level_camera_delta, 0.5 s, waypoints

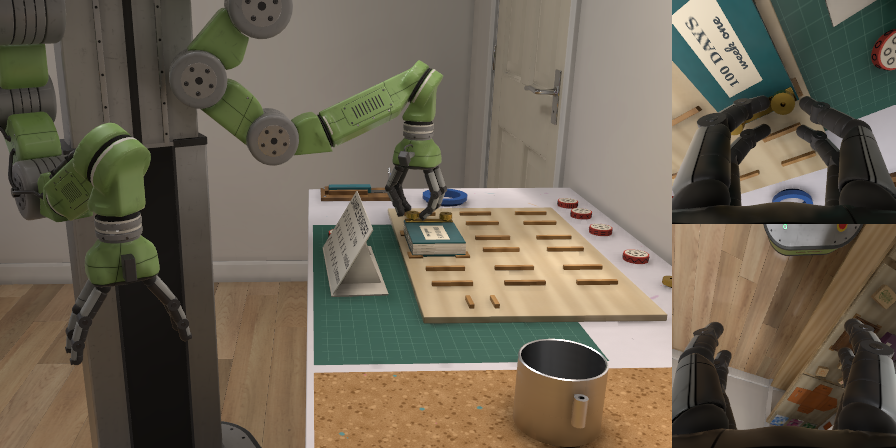R -286 460 907, 0 100 0, 88 0 47, 126, tips 18 -74 147, 18 74 147, -18 74 147, -18 -74 147. L 163 428 1422, 0 100 0, -90 0 45, 31, tips 19 24 147, 18 -23 147, -18 -23 147, -18 23 147. Base. Camera 490, 0 31 95, 100 0 0

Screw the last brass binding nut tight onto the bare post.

R500500500 L481501498500375500501t500500500i500500500m500500500r500499500 B500500500
